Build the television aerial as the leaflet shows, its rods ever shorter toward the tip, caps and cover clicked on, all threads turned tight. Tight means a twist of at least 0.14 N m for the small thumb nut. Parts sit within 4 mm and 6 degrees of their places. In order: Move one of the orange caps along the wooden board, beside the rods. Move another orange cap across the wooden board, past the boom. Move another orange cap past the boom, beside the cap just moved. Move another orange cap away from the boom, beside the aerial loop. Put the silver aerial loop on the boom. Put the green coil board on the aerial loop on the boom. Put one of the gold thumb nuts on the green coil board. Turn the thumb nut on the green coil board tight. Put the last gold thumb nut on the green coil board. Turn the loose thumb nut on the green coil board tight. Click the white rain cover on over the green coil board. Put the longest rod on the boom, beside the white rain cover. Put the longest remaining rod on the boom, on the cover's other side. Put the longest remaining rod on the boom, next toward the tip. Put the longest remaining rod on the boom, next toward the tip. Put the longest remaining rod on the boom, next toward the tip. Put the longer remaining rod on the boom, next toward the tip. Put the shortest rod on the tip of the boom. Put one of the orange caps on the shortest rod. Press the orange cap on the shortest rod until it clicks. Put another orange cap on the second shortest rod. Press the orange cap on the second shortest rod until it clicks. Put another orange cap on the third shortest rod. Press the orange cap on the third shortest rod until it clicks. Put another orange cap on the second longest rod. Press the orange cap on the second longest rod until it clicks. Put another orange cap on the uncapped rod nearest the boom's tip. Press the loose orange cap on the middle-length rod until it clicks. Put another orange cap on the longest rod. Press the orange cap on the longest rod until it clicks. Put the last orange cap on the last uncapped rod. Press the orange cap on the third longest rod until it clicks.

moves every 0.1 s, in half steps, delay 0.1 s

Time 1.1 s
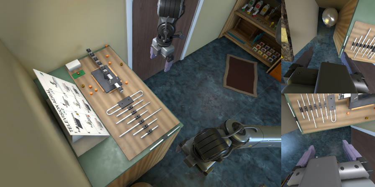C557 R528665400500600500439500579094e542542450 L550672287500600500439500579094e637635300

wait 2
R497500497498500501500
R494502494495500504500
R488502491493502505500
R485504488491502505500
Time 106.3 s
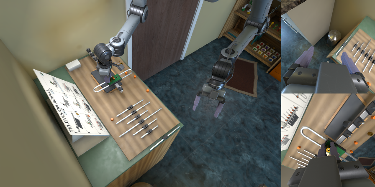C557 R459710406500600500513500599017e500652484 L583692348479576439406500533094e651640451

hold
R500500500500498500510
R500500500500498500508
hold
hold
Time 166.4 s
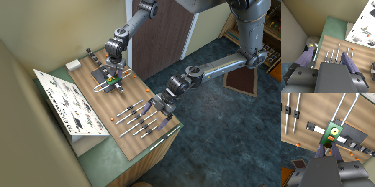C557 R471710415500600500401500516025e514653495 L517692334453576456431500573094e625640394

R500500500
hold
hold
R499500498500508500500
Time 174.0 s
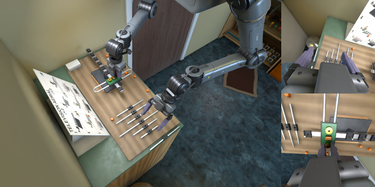C557 R472710414500600500424500565018e513653495 L517692334453576456431500573094e625640394

R500500500500502500500
hold
hold
R502500499500534500500
R501500497500562500500
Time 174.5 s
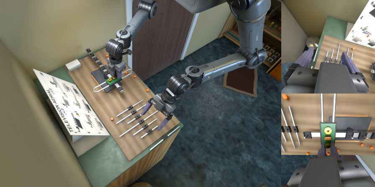C557 R472710414500600500432500573019e513653495 L517692334453576456431500573094e625640394

R501500497500544500500
R500500500500516500500
hold
hold
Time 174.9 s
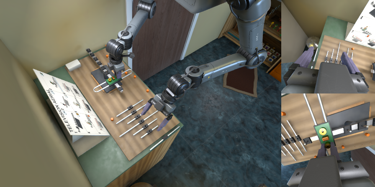C557 R472710414500600500448500585018e512653495 L517692334453576456431500573094e625640394

R500500500500500500510
R500500500500498500507
hold
R500500500500500500500
hold
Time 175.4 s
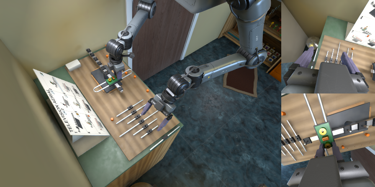C557 R472710414500600500447500585026e512653495 L517692334453576456431500573094e625640394

hold
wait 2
R500482500
R497466503
R479456511e482500504
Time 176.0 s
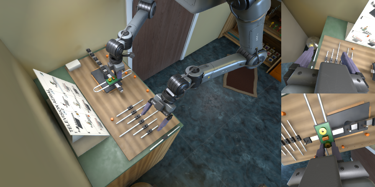C557 R473707414500600500448500585025e511653496 L517692334453576456431500573094e625640394

R457458521502498499538e479500502
R432478534503496501500
R412502543
R407520547503498501500
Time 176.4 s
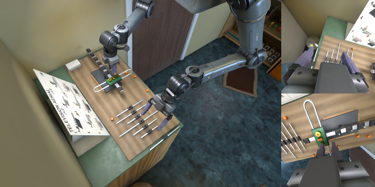C557 R461701420499600501446499584025e508653495 L517692334453576456431500573094e625640394

R406528545503496503500
R408532544503496503500
R409534546503496503500
R409536546
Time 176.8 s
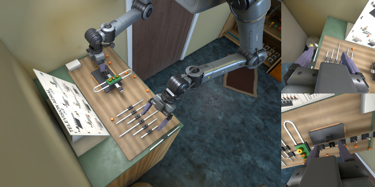C557 R440707430498600503444497583063e504652492 L517692334453576456431500573094e625640394

R407536547502498504500
R409534546502496504500
R408534544503496503500
R408536544
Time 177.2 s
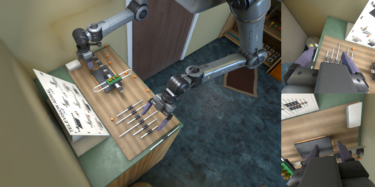C557 R420715440497600504442495581063e495651487 L517692334453576456431500573094e625640394

R406534545502498504500
R411534545502496504500
R418532542503496503500
R437524532
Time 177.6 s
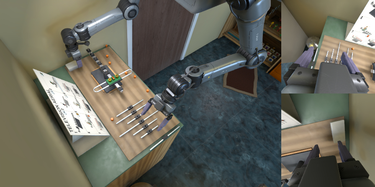C557 R400723450495600506440493580063e480645484 L517692334453576456431500573094e625640394

R460514519
R482506510
hold
hold
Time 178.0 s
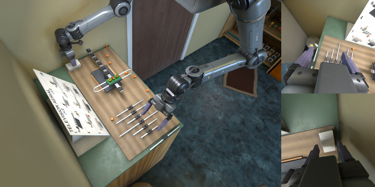C557 R392726454495600507440492579063e475643484 L517692334453576456431500573094e625640394

hold
hold
R500514500500498500500
R500528500
R501534502
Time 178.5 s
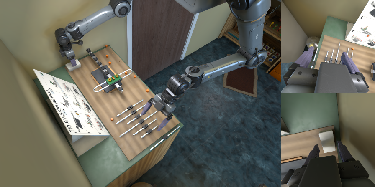C557 R393728454495600507439492579063e474642483 L517692334453576456431500573094e625640394

R499536503498500501500
R499536503
R499530503
R498514501
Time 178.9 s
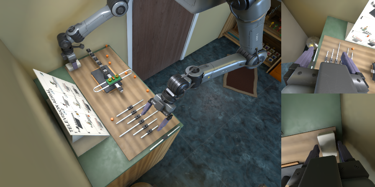C557 R393736454495600506439492579063e470640481 L517692334453576456431500573094e625640394

hold
R500500500
R500502500500500500460
R499502498500500500460
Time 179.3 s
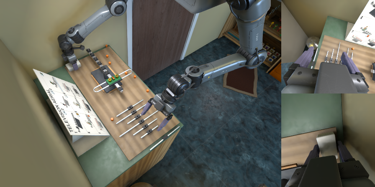C557 R392737454494600506439492579063e469639481 L517692334453576456431500573094e625640394

R497500499500500500460
hold
R501500502500500500460
R501500502500500500490
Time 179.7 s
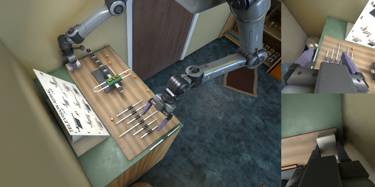C557 R392737454494600506439492579050e469639481 L517692334453576456431500573094e625640394

R500500500500500500490
R500500500500500500490
hold
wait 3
R502486499
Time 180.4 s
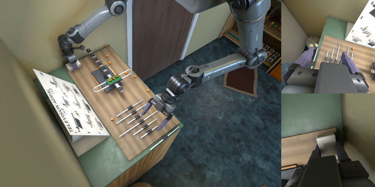C557 R392737454494600506439492579050e469639481 L517692334453576456431500573094e625640394

R505468496
R519448488
R533432477
R555432465499500498500
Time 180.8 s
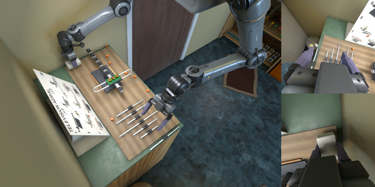C557 R396726452494600506439492579050e478645484 L517692334453577456431500573094e625640394

R568440460498500496500
R576450454
R580456452499500498500
R581462451497500497500
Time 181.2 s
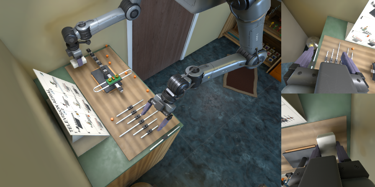C557 R412714442495600505439493579050e491650487 L517692334453577456431500573094e625640394

R581466450
R581466450
R581466451499500498500
R581466451498500496500
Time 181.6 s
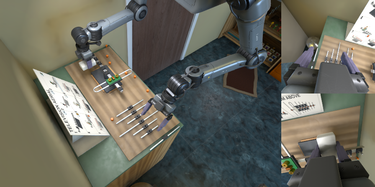C557 R430706431496600503439495579050e500652489 L517692334453577456431500573094e625640394

R581466451497500497500
R581468451497500497500
R583470451
R584476448498500496500
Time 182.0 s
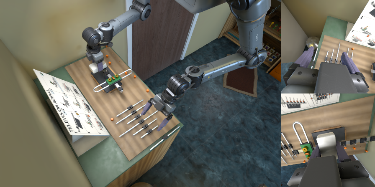C557 R448699420498600501439498579050e504652491 L517692334453577456431500573094e625640394

R581486450
R572504455497500499500
R560520463497500499500
R537530480
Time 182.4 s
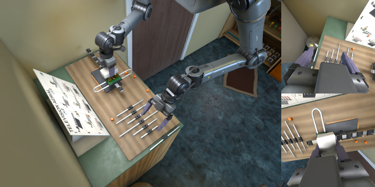C557 R464700410499600500439499579050e506652490 L517692334453577456431500573094e625640394

R514530492
R502518499
R500506500
hold
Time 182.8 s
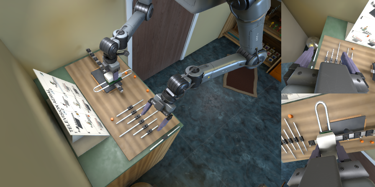C557 R466704409499600500439500579050e508653490 L517692334453576456431500573094e625640394

hold
R499508498503500501500
R499516498506500504500
R499520498507500506500
R498522501507500506500
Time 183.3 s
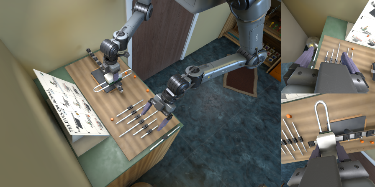C557 R466706409497600503439496579050e505652489 L517692334453576456431500573094e625640394

R499520503
R500514500
R500508500
R500502500501500502500
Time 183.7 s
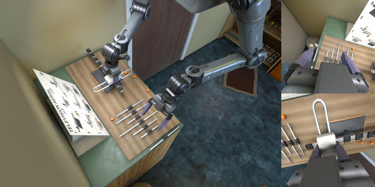C557 R466710409496600505439493579050e504652489 L517692334453576456431500573094e625640394

hold
hold
R500506500
R500510500
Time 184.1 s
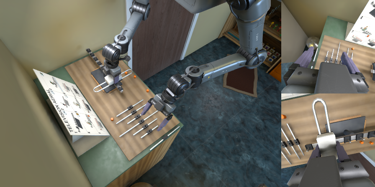C557 R466710409495600505439492579050e503652489 L517692334453576456431500573094e625640394

R500516500
R500520500
hold
hold
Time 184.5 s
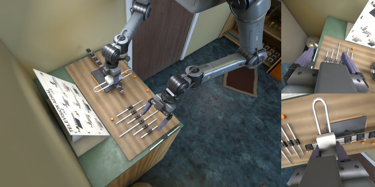C557 R466711409496600504439494579050e505652489 L517692335453577456431500573094e625640394

hold
R498512501
R498506501
R498502501
R498498501
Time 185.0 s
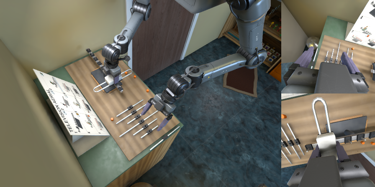C557 R466711409496600504439494579050e505652489 L517692334453576456431500573094e625640394

hold
hold
R498498501503500503510
R498500501503500503508
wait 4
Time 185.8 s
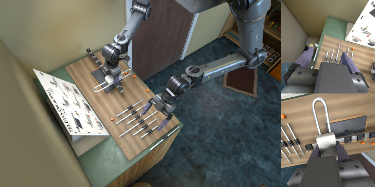C557 R466711409496600505439494579058e504652489 L517692334453576456431500573094e625640394

hold
hold
R500486500
R500470500
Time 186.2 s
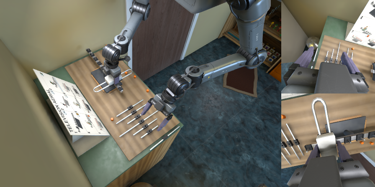C557 R466711409495600506439492579058e503652489 L517692334453576456431500573094e625640394

R499446498
R500430496499498498500
R502438484499496498500
R502458471499494498469
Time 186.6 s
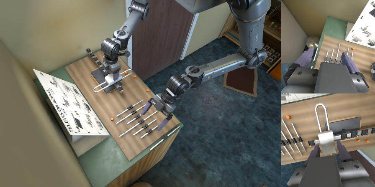C557 R466698408495600505438493578058e501652489 L517692335453576456431500573094e625640394

R502482464498494496500
R502500469498494496500
R501504482
hold
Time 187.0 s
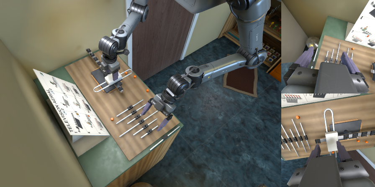C557 R466695402497600504435495576041e501651483 L517692334453576456431500573094e625640394

hold
hold
hold
hold
B499503499
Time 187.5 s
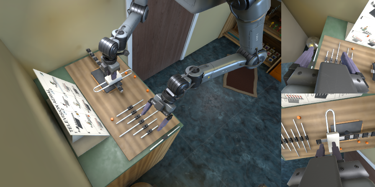C557 R466695401497600504435495576027e501651483 L517692334453576456431500573094e625640394

B496511497
B493522493
B489534489
B486544486
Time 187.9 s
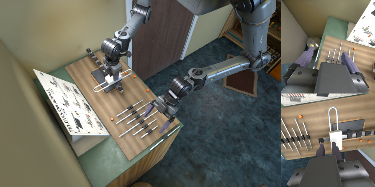C557 R472695398497600504436495577027e509651478 L522692330452576457433500574094e632640387

B484552484
B483557482
B482560481
B482560481
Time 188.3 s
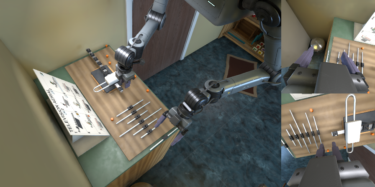C557 R490695385497600504441495580027e530651464 L536692315450576459437500578094e648640366

B482558482
B484553483
B486546485
B489537488
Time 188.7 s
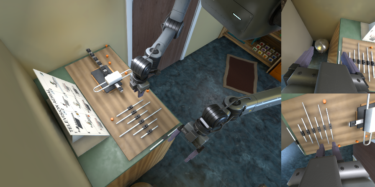C557 R506695372497600504445495583027e550651449 L548692300448577462441500581094e662640346

B492526491
B495515495
hold
hold
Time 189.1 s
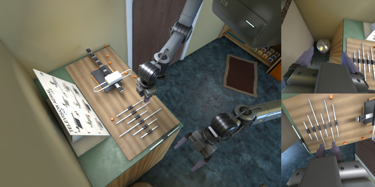C557 R511695368497600504446495584027e556651444 L552692295447576463443500582094e667640339

hold
hold
hold
hold
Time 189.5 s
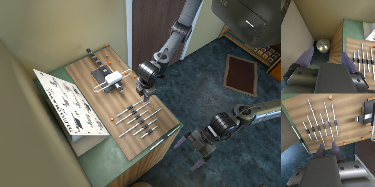C557 R510695369497600504446495584027e556651444 L551692295447576463442500582094e667640339

hold
R500510496498500501500
R497526488498498504500
R495546477493496507500
R494564468489494509500
